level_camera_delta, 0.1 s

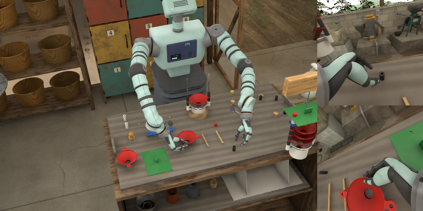R 36 1250 1259, 88 41 26, -12 71 -70, 0, tips 13 33 105, 21 42 106, 6 43 106. L 306 1238 1246, -52 81 -28, -48 0 88, 18, tips 12 -18 105, 13 -61 105, 5 -36 62. Base. Camera 1306, -5 62 79, 100 8 0

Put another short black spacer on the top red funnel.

R501497500500500500501t501506498i499497499m500498498 L500500500500500500501t500499500i500500500m500500500 B500500500
